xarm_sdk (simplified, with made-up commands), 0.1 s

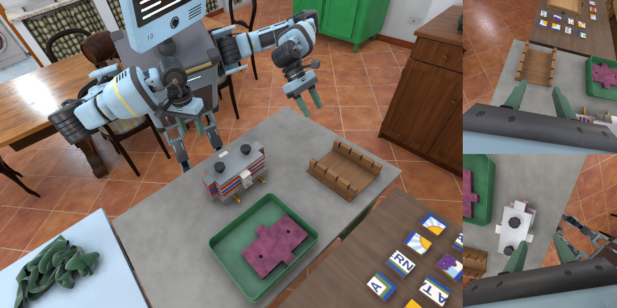R 424 -38 271, 0 0 -100, -71 -71 0, 52. L 499 375 227, 63 16 -76, 25 -97 0, 52. Base. Camera 1068 -92 810, -66 17 -73, 39 91 -14
right.set_servo_cartesian([424.2, -37.8, 271.2, -180.0, -0.1, -44.9])
right.set_gripper_position(402)
left.set_servo_cartesian([499.0, 375.4, 226.9, 179.9, -40.2, 14.4])
left.set_gripper_position(401)
base.move(0.0, 0.0, 0.0)

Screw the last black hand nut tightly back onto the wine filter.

finish()
